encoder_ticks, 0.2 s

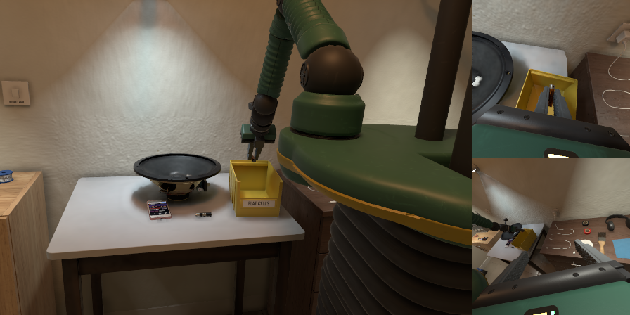R joints 64 12 -8 120 54 83 55, 348 -395 452, 66 53 -53, 53 -83 -16, 110. L joints 1 53 -5 105 -21 -15 20, 637 229 154, 60 0 -80, 0 -100 0, 13. Torso joints 737. Base. Camera -613 453 513, 95 -12 -28, -11 -99 5
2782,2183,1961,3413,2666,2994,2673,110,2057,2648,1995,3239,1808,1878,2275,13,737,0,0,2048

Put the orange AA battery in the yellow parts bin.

2782,2184,1961,3413,2667,2994,2674,110,2056,2655,1994,3234,1809,1875,2274,0,736,0,0,2048
